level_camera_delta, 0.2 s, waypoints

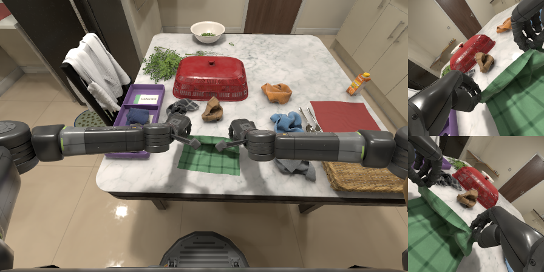R 116 555 401, -3 98 22, -12 -22 97, 0, tips 15 47 121, 25 54 125, 5 56 124, -13 51 122, -28 53 109. L -72 557 420, 6 97 21, -28 22 -93, 0, tips 17 -45 122, 22 -58 125, 5 -57 124, -13 -53 121, -28 -55 109. Base. Head 0 52. Camera 641, 0 80 60, 100 0 0

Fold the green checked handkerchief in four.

R499506488508500501500t503520489i495485493m500494497r500501500l500501500 L499506490508500497500t502478488i498517493m500506497r500499500l500499500 B501500500 E499499
